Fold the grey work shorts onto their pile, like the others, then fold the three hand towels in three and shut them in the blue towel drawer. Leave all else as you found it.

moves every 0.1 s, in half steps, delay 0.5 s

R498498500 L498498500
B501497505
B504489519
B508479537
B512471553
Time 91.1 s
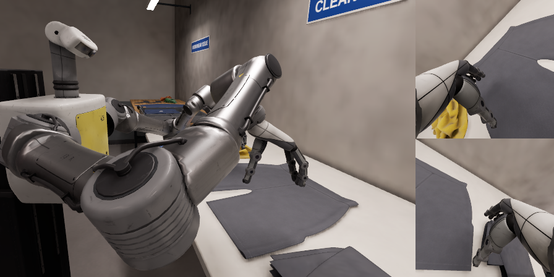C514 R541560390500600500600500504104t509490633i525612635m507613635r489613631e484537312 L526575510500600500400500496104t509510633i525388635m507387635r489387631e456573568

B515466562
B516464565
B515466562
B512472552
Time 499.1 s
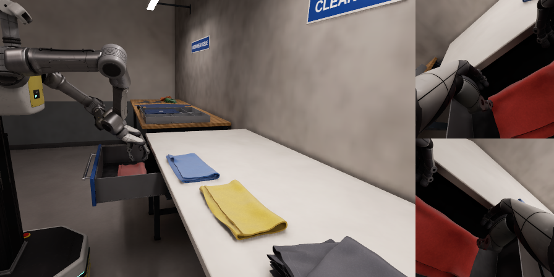C514 R413609561505600502594495534035t514525634i525576635m506577636r489578632e407492505 L396609608505600501406505466036t514475634i525423636m506423635r488423631e314559668

R500428500500500504500 L502426498500500504500e528458507
R502426500497500506500 L502428500500500504500e528458507
R504430500 L502432500500500504500
R504438502500500504500 L504438500500500504500
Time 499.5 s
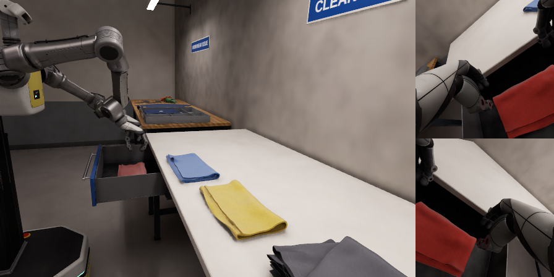C514 R411595561500600500594501534035t514525634i525576635m506576636r489578632e405477503 L395595607499600499406499466036t514475634i525423636m506423635r488423631e318552670

R502454500 L504450500
R502470500 L502468500500500502500
R500484500 L500482500
R500492500
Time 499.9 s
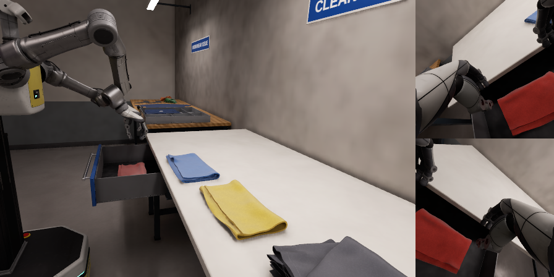C514 R412580561497600499594504534035t514525634i525576635m506576636r489578632e401463500 L395580607497600499406497466036t514475634i525423636m506423635r488423631e323544672

hold
hold
hold
hold
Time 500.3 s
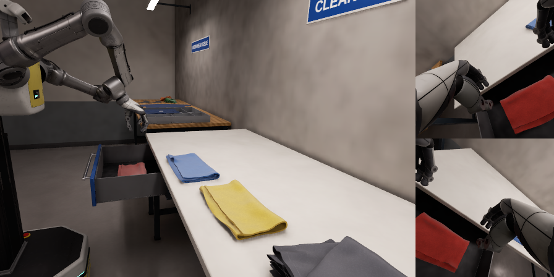C514 R412571562496600499594505534035t514525634i525576635m506576636r489578632e397455497 L396571608495600498406495466036t514475634i525423636m506423635r488423631e326539673

hold
R498500496
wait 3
B500499500
B500494500
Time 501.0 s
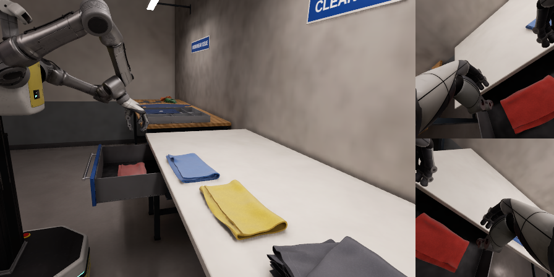C514 R413571562495600499594505534035t514525634i525576635m506576636r489578632e397454496 L396571608495600498406495466036t514475634i525423636m506423635r488423631e327539673

B500485500
R498498496500500500500 B500473500
B500463500
B500454500
B500446500
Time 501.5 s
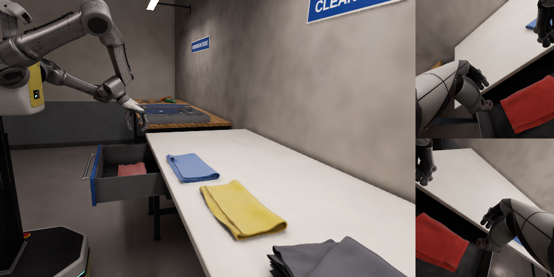C514 R413571561495600499594505534035t514525634i525576635m506576636r489578632e397454496 L396571608495600498406495466036t514475634i525423636m506423635r488423631e327539672

B500439500
B500434500
B500431500
B500429500
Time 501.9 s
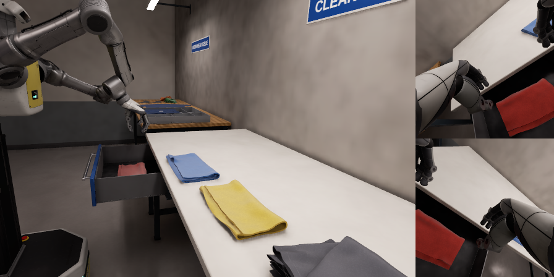C514 R416571552495600498594505533035t514525634i525576635m506576636r489578632e401454486 L399571599495600498406495466036t514475634i525423636m506423635r488423631e330539663

B501429500
B501432499
B500436499
B500441500
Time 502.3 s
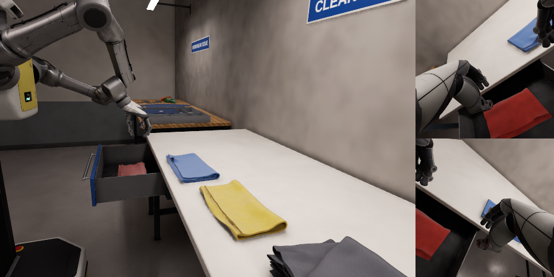C514 R424571529495600498594505533035t514525634i525576635m506576636r489578632e409454463 L408571575495600498406495466036t514475634i525423636m506423635r488423631e338539640

B500448500
B500457500
B500466500
B500476500
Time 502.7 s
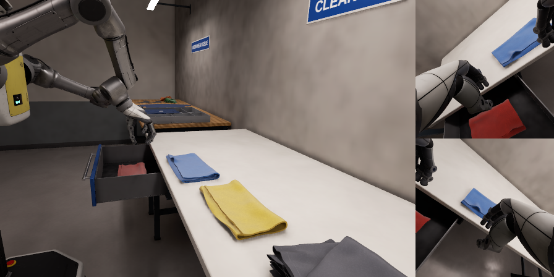C514 R434571501495600499594505533035t514525634i525576635m506576636r489578632e419454436 L418571547495600499406495466036t514475634i525423636m506423635r488423631e348539612

B500487500
hold
hold
hold
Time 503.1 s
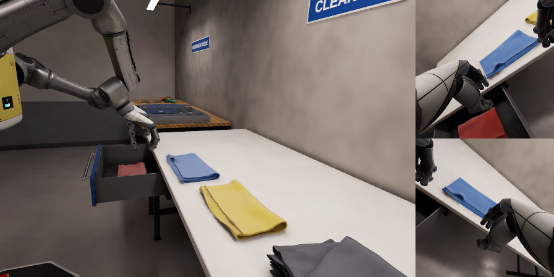C514 R442571479495600499594505533035t514525634i525576635m506576636r489578632e426454415 L425571526495600499406495466036t514475634i525423636m506423635r488423631e356539591

hold
hold
R508498501t500498500i500502500m500502500r500501500 L508498501t500501500i500499500m500498500r500499500
R519498508t499495500i500506500m500505500r500505500 L521498508t499505500i500495500m500495500r500495500
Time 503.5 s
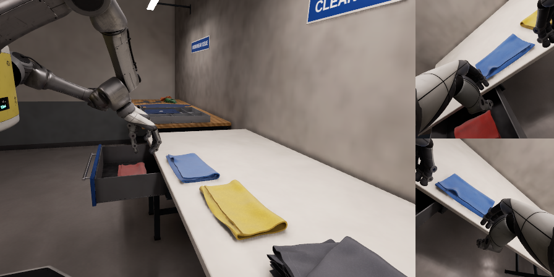C514 R444571473495600499594505533035t514525634i525576635m506576636r489578632e428454409 L428571520495600499406495466036t514475634i525423636m506423635r488423631e358539585

R541500516t499493500i500507500m500507500r500506500 L541498516t499506500i500493500m500493500r500493500
R560500522r500505500 L560498522t499505500
R576500525 L576498527500500498500
R584500528502500498500 L586500530
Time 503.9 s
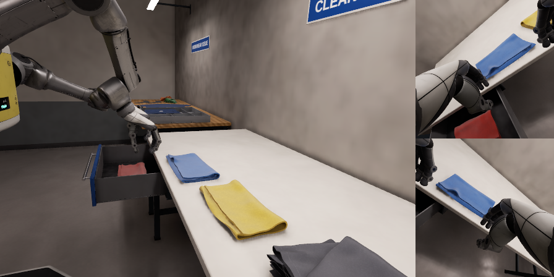C514 R444571474495600498594505533035t514525634i525576635m506576636r489578632e428454409 L427571520495600498406495466036t514475634i525423636m506423635r488423631e358539585

R586500530e512530521 L585500532500500496500e528482484
R588500530 L585498532e530482481
R586502530 L584500530e532484477
R584504528 L582502527500500496500e535486471
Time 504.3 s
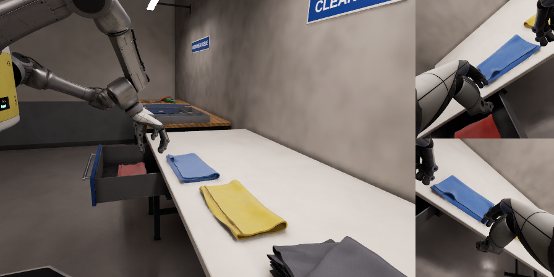C514 R452571477495600498594505533048t513519634i525583636m506583636r489583632e429456410 L436571523495600498406494466048t513481634i525417636m506417635r488416631e360537584

R582510527 L580508527
R580518527 L578518527
R580532525 L576532525500500498500
R578542525 L574540523
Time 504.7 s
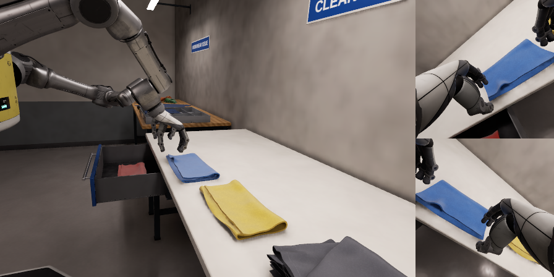C514 R470572484495600498594505534050t513518634i525584635m506584636r489584632e431461414 L454571530495600499406495467050t513482634i525416636m506416635r488416631e366533581

R570546522 L566544520
R558542519502500500500 L555540517502500498500
R539530514 L535530513
R520520506 L519516508500500498500
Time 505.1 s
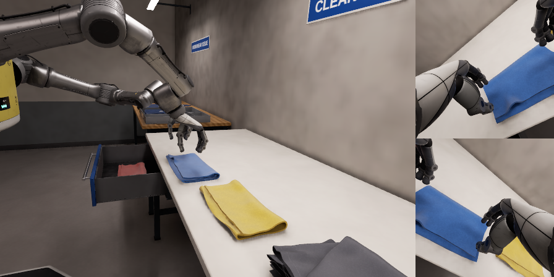C514 R488574490495600498594505534050t513518634i525584635m506584636r489584632e435473417 L471574536495600498406495467050t513482634i525416636m506416635r488416631e373531575

R506508503 L508506503
hold
hold
hold
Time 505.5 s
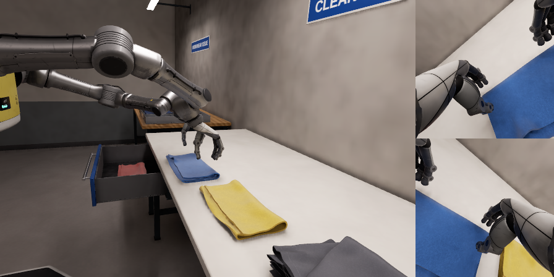C514 R503583495494600498594506534050t513518634i525584635m506584636r489584632e437491423 L486583541494600498406494467050t513482634i525416636m506416635r488416631e380532565

R498504500 L498504500
R498510500 L498510498
R498518500498500500500 L498518498500500502500
R500526498498500502500 L500526498
